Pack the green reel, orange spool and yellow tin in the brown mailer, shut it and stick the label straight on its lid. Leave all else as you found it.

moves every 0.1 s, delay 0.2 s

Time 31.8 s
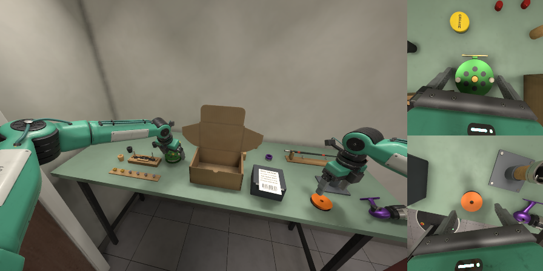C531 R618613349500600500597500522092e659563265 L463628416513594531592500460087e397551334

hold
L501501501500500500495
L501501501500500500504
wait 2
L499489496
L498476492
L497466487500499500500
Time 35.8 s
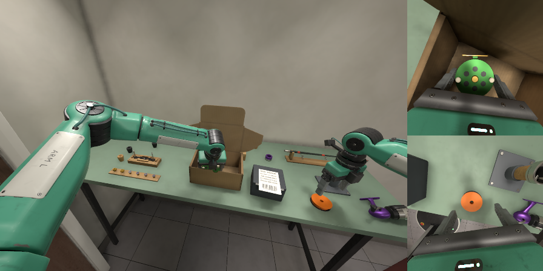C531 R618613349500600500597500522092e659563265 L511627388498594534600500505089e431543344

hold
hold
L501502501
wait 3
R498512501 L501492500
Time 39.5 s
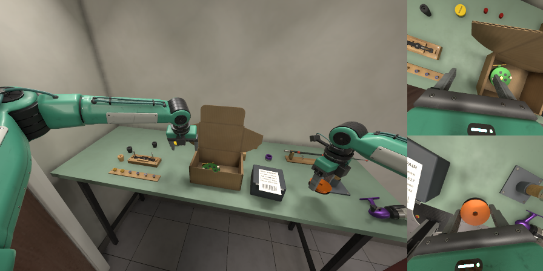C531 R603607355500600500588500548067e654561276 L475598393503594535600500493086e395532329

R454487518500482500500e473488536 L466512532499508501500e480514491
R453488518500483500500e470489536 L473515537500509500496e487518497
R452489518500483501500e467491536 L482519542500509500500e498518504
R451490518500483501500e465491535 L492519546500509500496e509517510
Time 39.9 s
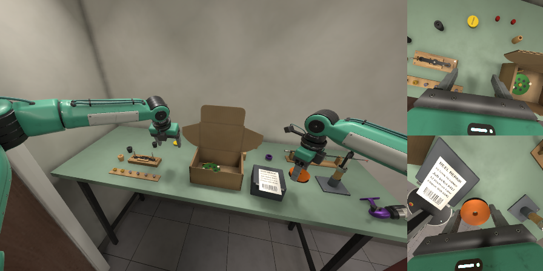C531 R586602361500600500574500567067e643558290 L461601404506594533599500483077e389538327

R452492518501484500500 L501518547500508500500e519515515
R452494518501484500500 L506517548501508501497
R451496518500484500500 L510514548501507501500
R450498518500484500500 L511512547500506500500
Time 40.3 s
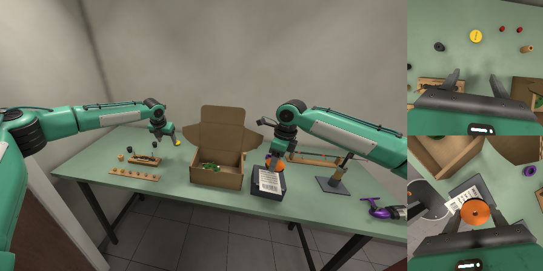C531 R565597368500600500556500583067e630555303 L457609422511594532596499470070e399544333

R450502518500483500500e451495529 L511509541500505500500
R452506517500483501500e451496526 L509507532501504500500
R459508515501485501500 L507503518
R468508511501488500500 L504502506501501500497
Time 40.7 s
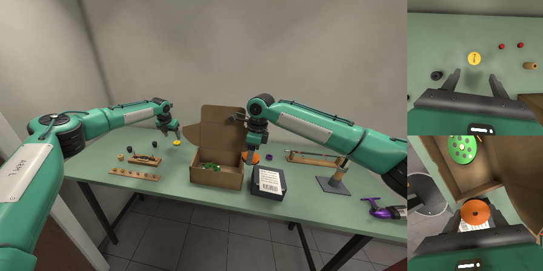C531 R543597375500600499533501594067e611554313 L460613440513594531592500462070e416552341

R482505506500493500500 L502500501500500500497
L502501500500500500500
hold
R502502501 L502501501
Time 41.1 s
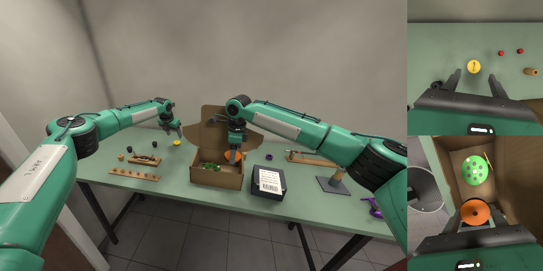C531 R531598378500600500519500598067e603555317 L461613443514594531592500461067e418552342

hold
hold
hold
hold
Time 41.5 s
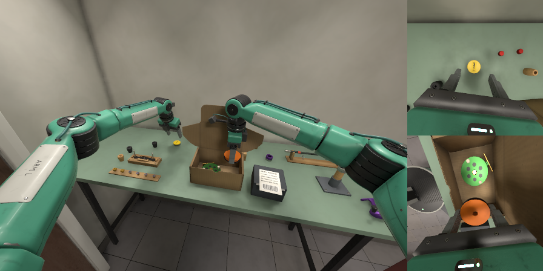C531 R531599379500600500519500598067e603555317 L461613443514594532592500461067e418552342

hold
R501513502
R501525504
R500535506
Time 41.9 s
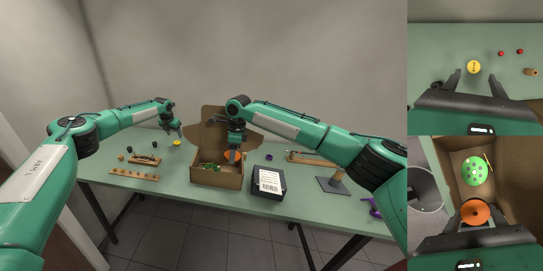C531 R531599379500600500519500598067e603556317 L461613443514594532592500461067e418552342

R500537506e490513504
R500535505
R501530503
R501527502
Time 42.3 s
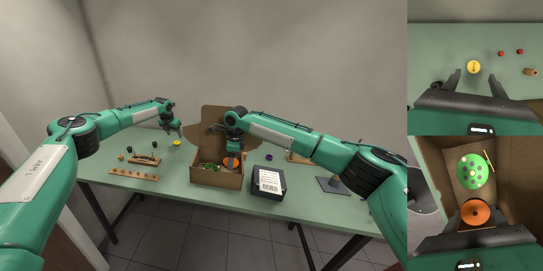C531 R531614381500600500519500598067e602562318 L461613443514594532592500461067e418552342

R502525502
R501524502
R501522501
R501513501
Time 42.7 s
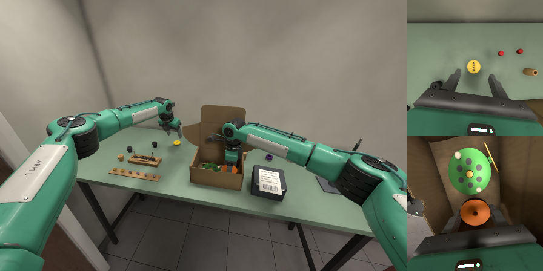C531 R531625381500600500519500598067e601568318 L461613443514594532592500461067e418552342

R502505501500500500512
hold
R501502500
hold
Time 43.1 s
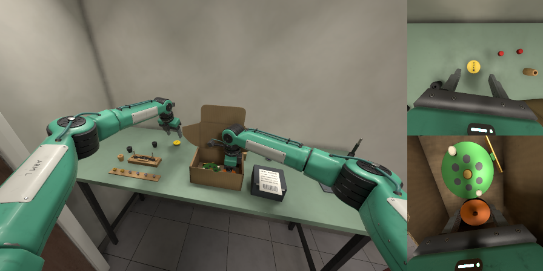C531 R531628382500600500519500598079e601570318 L461613443514594532592500461067e418552342

hold
hold
R501491500 L502512505
R501480500 L503523509
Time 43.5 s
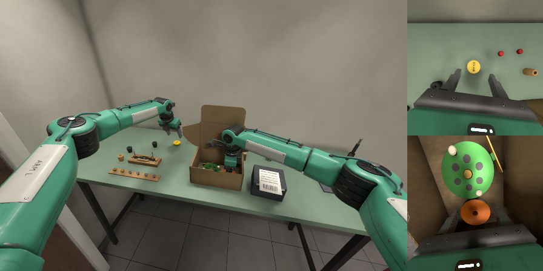C531 R531628381500600500519500598079e601570318 L461613443514594532592500461067e418552342

R501471499e495482503 L505530510
R501467497e495478503 L504529511
R500462495e496478502 L504526509
R499461494e494477502 L503522507
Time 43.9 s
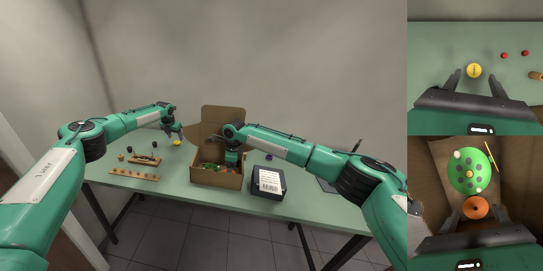C531 R531616380500600500519500598079e602564318 L462624447514594531592500461067e425559344

R499467494 L502513505
R500475495500500500500 L502506502
R501487497
hold
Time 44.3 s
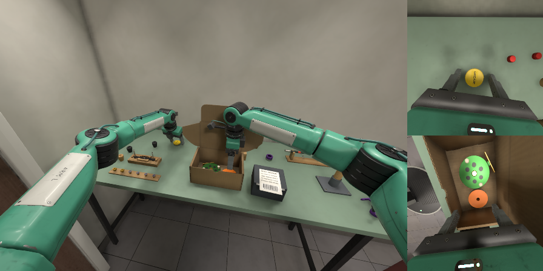C531 R530602378500600500519500598079e603556317 L463629449514594532592500461067e429563345

R501502501
L501501501500500501472
hold
hold
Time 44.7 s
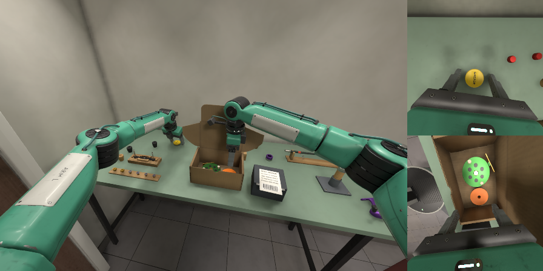C531 R530600378500600500519500598079e603555317 L463629449514594532592500461067e429563345

hold
hold
hold
R511494497500500502496 L500488496500500500495
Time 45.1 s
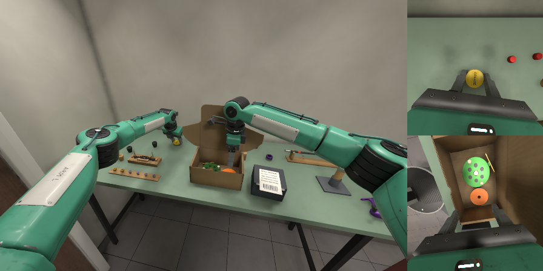C531 R530600378500600500519500598079e603555317 L463629449513594532592500461043e429563345

R521485492501500504490 L498474491e475479495
R531475489502500507500 L496463485500501500500
R534470490502500509491 L496461478499503500500
R537469497501500510500 L497467468499509500500
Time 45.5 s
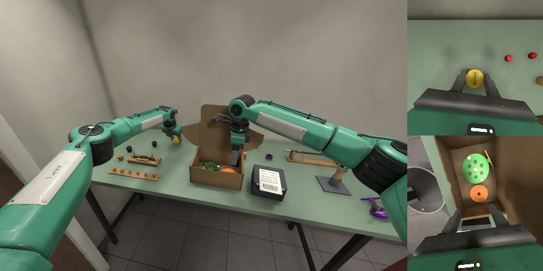C531 R535596375496600501519500598069e612554313 L462622446513594532592501461043e421555343

R538470505501500511490 L502473459500516500500e450481480
R536472516502500513500 L504477454500519500500e452483478
R534474524503500514488 L505479454499519500500
R533481531503500515500 L507483458499519500500
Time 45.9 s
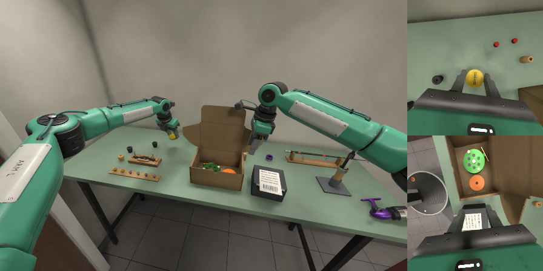C531 R553580377478597504519500598050e625553306 L462606429519594529582501443043e403546336

R533489534503500515492e499501501 L509486461499520500500
R531497530503500514500 L513487463499520500500
R526500521503500511500 L516488465499520501500
R516503511501500506500 L520491467499520501500
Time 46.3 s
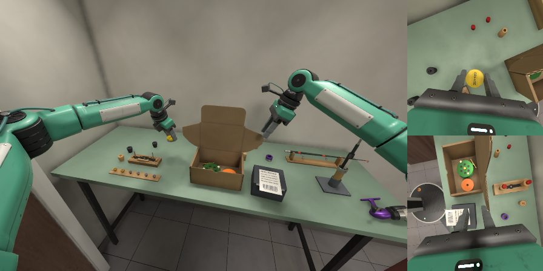C531 R566573390457590508519500598030e627555305 L465599412527594522563500423043e392544329

L525493469499519500500e492498494
L530496472500519500500e498498498
L535498474500519500500e503500502
R502502501 L543500475499519500500e511501507
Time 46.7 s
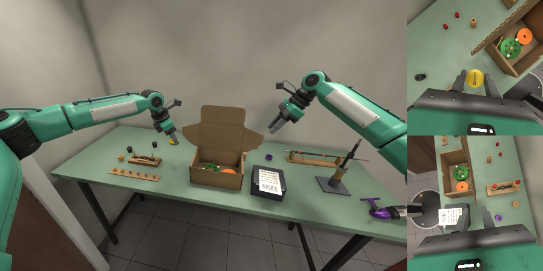C531 R569574392452587509519500598030e627557305 L473595399531594515542500409043e391542328

L548502477499519500500e518501511
L551505480500518500500e523501513
L553506483500516500500
L554506485500514500500
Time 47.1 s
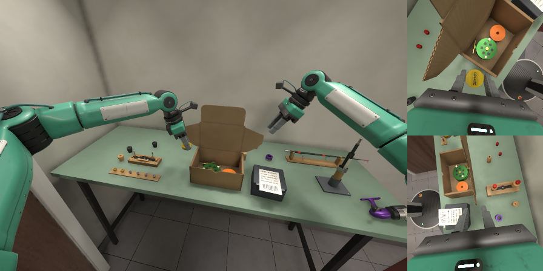C531 R569574392453588509519500598030e627557305 L491595389534594505515500401043e401542334

L554507487500513500500
L554508489500512500500e534504512
R501502501 L553508490500512500500e535502510
L547507492500510500500e532503508
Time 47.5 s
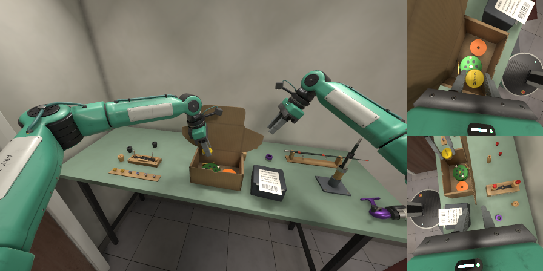C531 R569574392453588509519500598030e627557305 L517597382534594497492500400043e418543341

L537506494500507500500e523504505
L521504498
hold
hold
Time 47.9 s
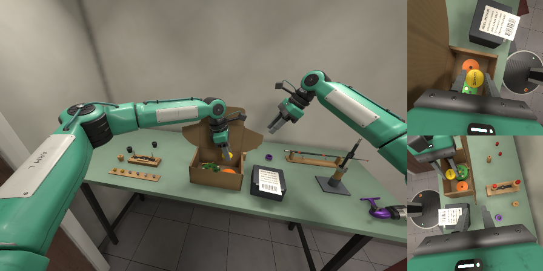C531 R569574392453588509519500598030e627557305 L532599379533594493481500402043e432544344

L500502501
hold
hold
hold
